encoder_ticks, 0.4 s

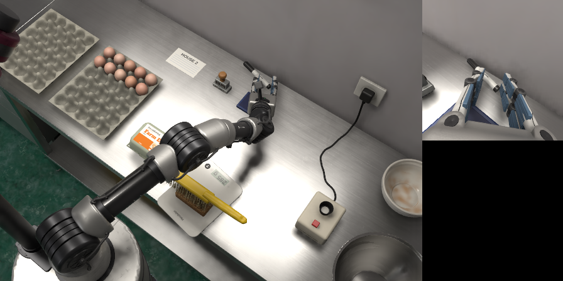R joints 14 76 57 -72 -40 -131, 841 -41 34, 83 42 -38, 45 -89 0, 44. Torso joints 89. Camera -43 -483 1391, 38 29 -87, 60 -80 0
2206,2910,2695,1229,1598,557,44,89

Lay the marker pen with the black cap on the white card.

2173,2845,2777,1187,1664,598,44,89
